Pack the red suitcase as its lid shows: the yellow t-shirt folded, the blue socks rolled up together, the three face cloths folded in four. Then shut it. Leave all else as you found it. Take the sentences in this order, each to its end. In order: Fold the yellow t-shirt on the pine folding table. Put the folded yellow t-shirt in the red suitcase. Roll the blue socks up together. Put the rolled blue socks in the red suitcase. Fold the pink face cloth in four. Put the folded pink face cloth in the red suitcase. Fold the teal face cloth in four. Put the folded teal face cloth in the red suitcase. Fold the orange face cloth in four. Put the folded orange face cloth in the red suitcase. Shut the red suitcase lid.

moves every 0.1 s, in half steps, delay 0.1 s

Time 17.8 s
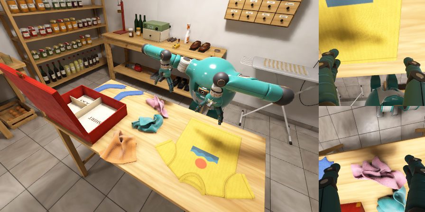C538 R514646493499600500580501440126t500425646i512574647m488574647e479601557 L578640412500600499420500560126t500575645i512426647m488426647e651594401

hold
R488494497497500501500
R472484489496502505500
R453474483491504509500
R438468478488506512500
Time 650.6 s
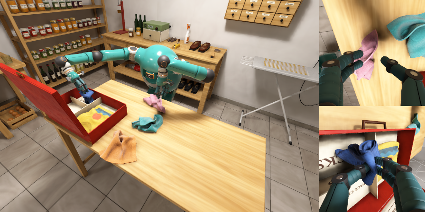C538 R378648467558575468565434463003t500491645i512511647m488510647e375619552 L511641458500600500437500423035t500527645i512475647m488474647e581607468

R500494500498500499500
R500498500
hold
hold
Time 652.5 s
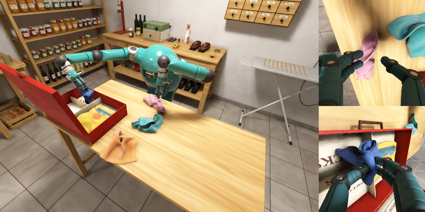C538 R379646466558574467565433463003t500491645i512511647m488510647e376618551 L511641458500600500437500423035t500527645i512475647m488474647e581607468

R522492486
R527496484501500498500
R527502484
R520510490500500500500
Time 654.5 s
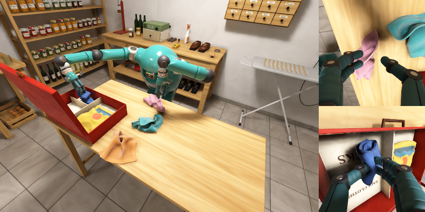C538 R370654471546585475574448458003t500490645i512511647m488510647e375617552 L511641458500600500437500423035t500527645i512475647m488474647e581607468

R495508502504500506500
hold
hold
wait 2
R499500502501500503500
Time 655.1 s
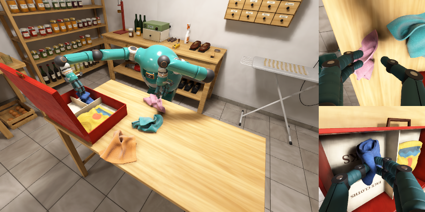C538 R369655472543587477576451457003t500490645i512511647m488510647e376617552 L511641458500600500437500423035t500527645i512475647m488474647e581607468

R499502502502500505500
R497504501502500505500
R496504503504500506500
R496504503504500506500
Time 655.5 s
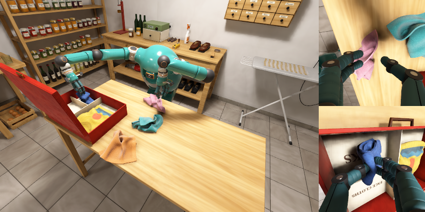C538 R368656472540589478577455456003t500490645i512511647m488510647e376616552 L511641458500600500437500423035t500527645i512475647m488474647e581607468

R497504501503500508500
R497506501503500508500
R498506504505500509500
R496504503505500509500
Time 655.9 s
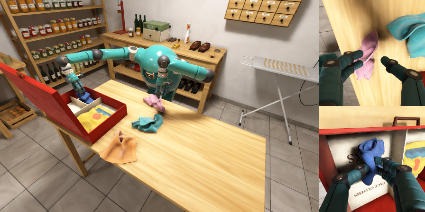C538 R368657473534592481580461455003t500490645i512511647m488510647e376616552 L511641458500600500437500423035t500527645i512475647m488474647e581607468

R497504501504500506500
R500504500504500506500
R499504502503500508500
R499504502503500508500
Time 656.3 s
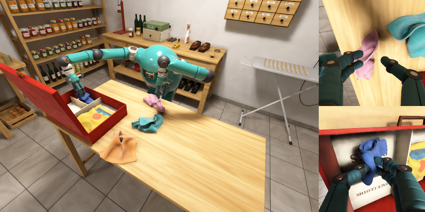C538 R367658473529594483582467454003t500490645i512511647m488510647e376615552 L511641458500600500437500423035t500527645i512475647m488474647e581607468

R499504502506500507500
R500504500506500507500
R500504500503500508500
R500502500503500508500
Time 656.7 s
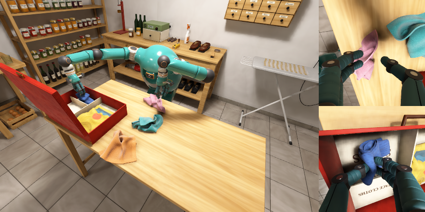C538 R367659473524596486583472452003t500490645i512510647m488509647e376615551 L511641458500600500437500423035t500527645i512475647m488474647e581607468

R497502501506500507500
R500502500506500507500
R500504500504500506500
R500504500503500508500
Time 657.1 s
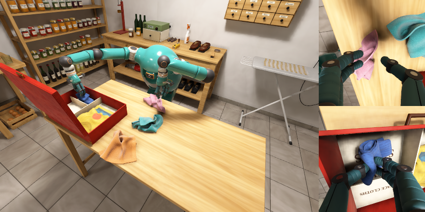C538 R367660473519598489585478452003t500490645i512510647m488509647e377614550 L511641458500600500437500423035t500527645i512475647m488474647e581607468

R500502500505500509500
R502502501506500507500
R500504500506500507500
R500502500504500506500
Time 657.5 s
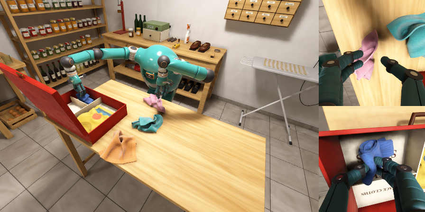C538 R366660473513599492586485451003t500490645i512510647m488509647e378613549 L511641458500600500437500423035t500527645i512475647m488474647e581607468

R500502500503500508500
R499502502503500508500
R500502500506500507500
R500502500506500507500
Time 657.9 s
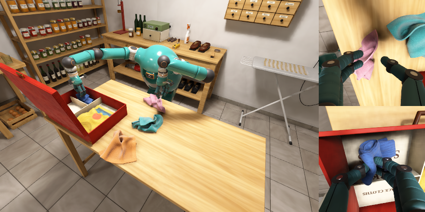C538 R366661474508600495586491450003t500490645i512510646m488509647e379613548 L511641458500600500437500423035t500527645i512475647m488474647e581607468

R500504500503498508500
R500504500503500508500
R502502501506500507500
R502502501506500507500
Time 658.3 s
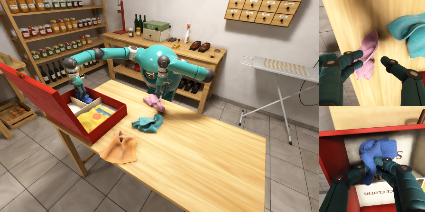C538 R366661474503600497587496450003t500490645i512510646m488509647e379613548 L511641458500600500437500423035t500527645i512475647m488474647e581607468

R500502500504500506500
R500502500504500506500
R503502499505500509500
R503504499505500509500
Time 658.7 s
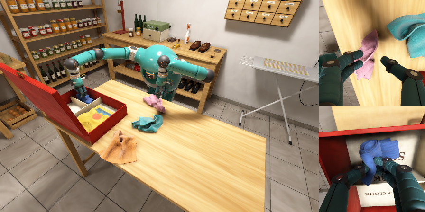C538 R366662474498600501587502450003t500490646i512510646m488509647e380612546 L511641458500600500437500423035t500527645i512475647m488474647e581607468

R503504499504500506500
R500502500504500506500e505492494
R500502500505500509500e507490494
R503502499505500509500
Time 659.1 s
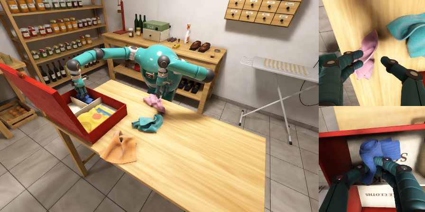C538 R366662474492600504586509450003t500490646i512510646m488509647e381612545 L511641458500600500437500423035t500527645i512475647m488474647e581607468

R503504499504500506500
R501504498504500506500
R500502500506500507500
R503502499505500509500
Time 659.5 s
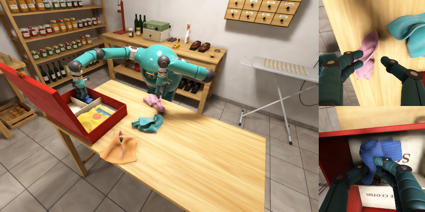C538 R366663474487599507586515451003t500490646i512510646m488509647e383611544 L511641458500600500437500423035t500527645i512475647m488474647e581606468

R503502499503500508500
R502504501504500506500
R502502501506500507500
R501502498505500509500
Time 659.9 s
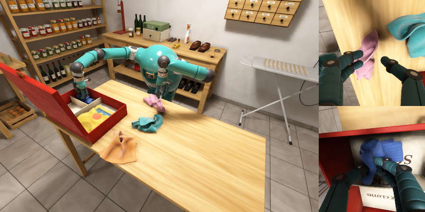C538 R367664474482598510585521451003t500490646i512510646m488509647e384611542 L511641458500600500437500423035t500527645i512475647m488474647e581606468

R501504498505500509500
R503504499504500506500
R503502499504500506500
R503502499506500507500
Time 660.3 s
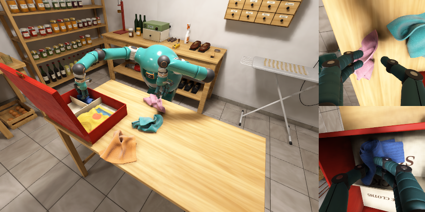C538 R367664473476596513583527452003t500490646i512510646m488509647e386611540 L511641458500600500437500423035t500527645i512475647m488474647e581606468

R503504499505500509500
R502504501503500508500
R500504500504500506500
R501504498506500507500
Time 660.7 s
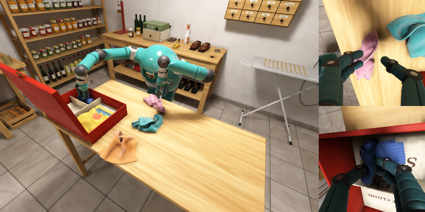C538 R367665473471594516582533453003t500490646i512510646m488509647e387611539 L511641458500600500437500423035t500527645i512475647m488474647e581606468

R504504497506500507500
R503502499503500508500
R503502499503500508500
R503504499506500507500
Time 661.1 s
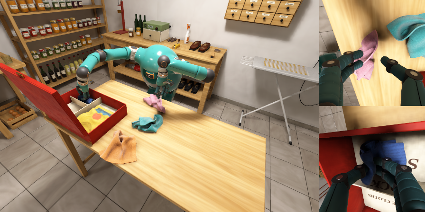C538 R368665473466592519580539454003t500490646i512510646m488509647e389611537 L511641458500600500437500423035t500527645i512475647m488474647e581606468

R504504497506500507500
R503504499503500508500
R503504499503500508500
R501504498506500507500
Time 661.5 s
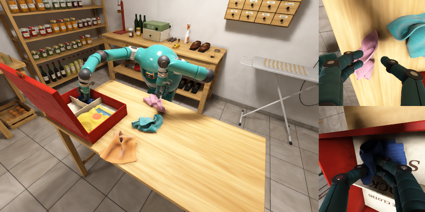C538 R368666473461590521578544455003t500490646i512510646m488509647e391612535 L511641458500600500437500423035t500527645i512475647m488474647e581606468

R504504497506500507500
R503502499504500506500
R500502500
R500502500501500503500
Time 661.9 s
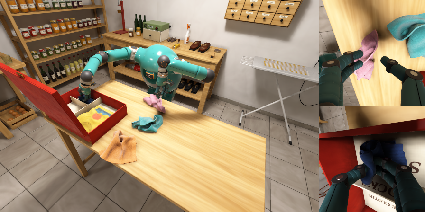C538 R369666473457587524575549457003t500489646i512509646m488509647e393613533 L511641458500600500437500423035t500527645i512475647m488474647e581606468

hold
hold
hold
R497500501
R495498502502500501500
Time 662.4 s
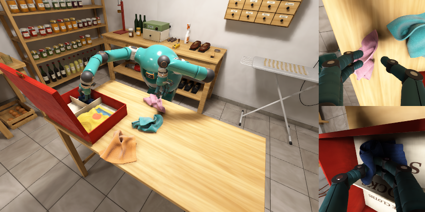C538 R368667473456587524575550457003t500489646i512509646m488509647e394613533 L511641458500600500437500423035t500527645i512475647m488474647e581606468

R495498502503500504500
R495498502502500505500
R492498503502498505500
R491498505505500504500
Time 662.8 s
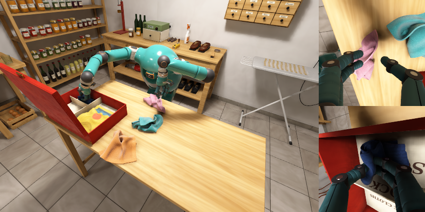C538 R367666473454585526574552458003t500489646i512509646m488509647e394613533 L511641458500600500437500423035t500527645i512475647m488474647e581606468

R491500505505500504500
R494500504502500505500
R494500504502500505500
R494502504503500504500
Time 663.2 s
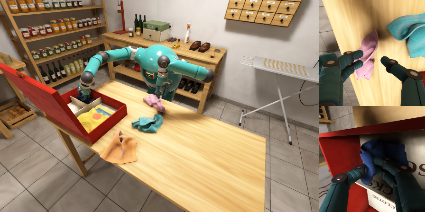C538 R366666474451583527572556459003t500489646i512509646m488509647e394613533 L511641458500600500437500423035t500527645i512475647m488474647e581606468

R495502502503500504500
R496502503503500504500
hold
hold
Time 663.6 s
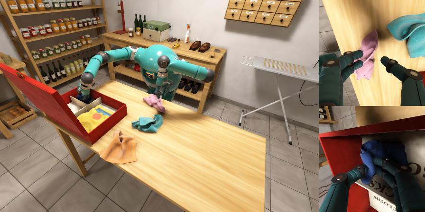C538 R365666475449581529571558460003t500489646i512509646m488509647e394613532 L511641458500600500437500423035t500527645i512475647m488474647e581606468

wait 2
R503500499497500496500t500513493i500492496m500490495
R506500496493500490500t500502497i500501499m500500498
R507500494492500488500t500489499i500512500m500512500
R510500493492500488500t500485500i500515501m500516500
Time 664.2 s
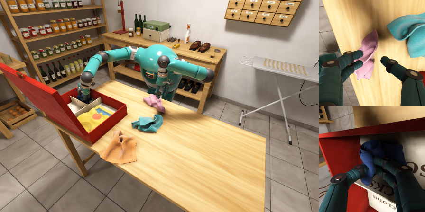C538 R366666474454585526574553458009t500486645i512513646m488512646e393613533 L511641458500600500437500423035t500527645i512475647m488474647e581606468

R512502492492500488500t500485501i500515501m500515501
R512502492492500488500t500492500i500508500m500508500
R511502494492500488500t500498500i500502500m500502500
R511500494492500488500t500501500
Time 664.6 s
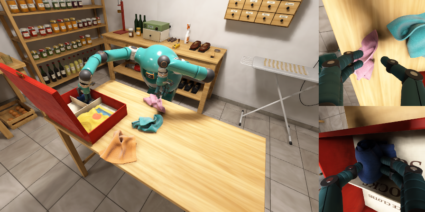C538 R368666473461589522578545455036t500473645i512526646m488525646e392613534 L511641458500600500437500423035t500527645i512475647m488474647e581606468

R512500492493500486500t500503500i500498500m500498500
R512500492493500486500t500506498i500496499m500496499e496492503
R511500494494500489500t500507498i500495499m500494499
R511498494492500488500t500504499m500496499
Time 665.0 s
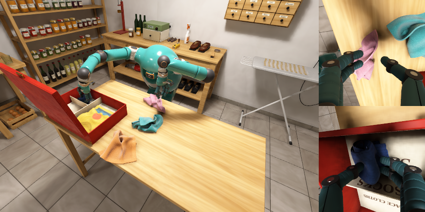C538 R371667471470594517581535453029t500477644i512523646m488523646e391612535 L511641458500600500437500423035t500527645i512475647m488474647e581607468

R510498493492500488500t500501500i500499500
R509500495492500488500t500499501m500500501
R507498494492498488500
R506496496492498488500t500499501i500501501m500501501
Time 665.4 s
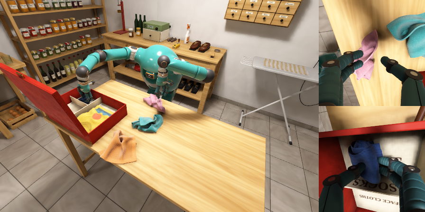C538 R374666470479597511585523452025t500478645i512521646m488520646e388612537 L511641458500600500437500423035t500527645i512475647m488474647e581607468

R505498498492500488500
R506498496493500486500
R506498496493500486500
R506498496492500488500i500499500
